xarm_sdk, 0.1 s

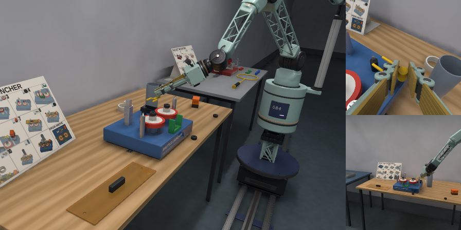R 946 -546 167, 40 -73 -55, -87 -49 1, 22. Base. Camera 2154 94 570, -85 -39 -36, -45 89 9
arm.set_servo_cartesian([945.6, -546.2, 167.5, 178.9, -56.8, -60.0])
arm.set_gripper_position(105)
base.move(0.0, 0.0, 0.0)

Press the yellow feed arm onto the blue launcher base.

arm.set_servo_cartesian([1005.8, -552.7, 176.5, 179.8, -57.9, -59.8])
arm.set_gripper_position(4)
